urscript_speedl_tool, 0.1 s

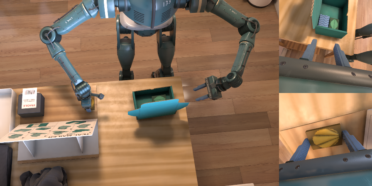R -249 1543 535, 1 100 0, 8 0 -100, 85. L 328 1405 536, -70 70 -9, -14 0 99, 45. Base. Camera 2323, 2 93 36, 100 -2 0

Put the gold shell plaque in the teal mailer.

speedl(in_tool([0.000, 0.000, 0.000, 0.00, 0.00, 0.00]), a=5) # right
rq_move(68) # right
speedl(in_tool([0.000, 0.000, 0.000, 0.00, 0.00, 0.00]), a=5) # left
rq_move(150) # left
set_base([0.000, 0.000, 0.00])
